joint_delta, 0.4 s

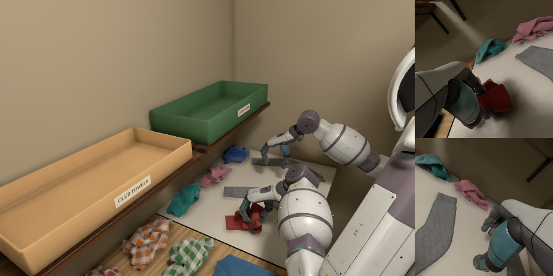R joints 3 13 -4 126 10 -82 7, 518 -206 887, 3 1 -100, 100 9 3, 60, tips 21 18 153, 30 98 155, 5 98 154. L joints 21 35 -61 124 -18 -97 86, 456 105 819, 16 7 -98, -89 -42 -18, 13, tips 22 -39 153, 30 -72 154, 6 -73 154. Torso joints 570. Base. Camera 81 824 1518, 57 -71 -41, -79 -61 -5

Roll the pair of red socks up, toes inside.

R501500500501500499500499t500500500i500500500m500500500 L517496572505685473463488t501491498i500504499m500502499
